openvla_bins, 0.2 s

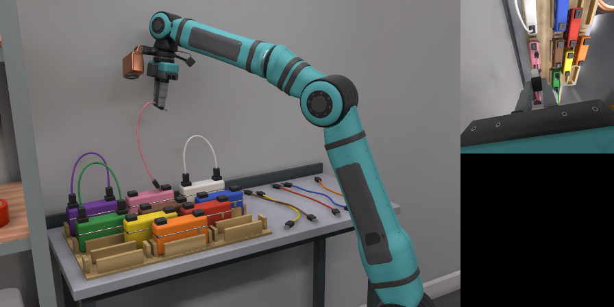R -215 -155 1582, -13 98 16, 59 20 -78, 19. Base. Camera 645, -3 -96 -27

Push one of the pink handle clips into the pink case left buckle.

109 153 133 120 162 156 0 128 128 128
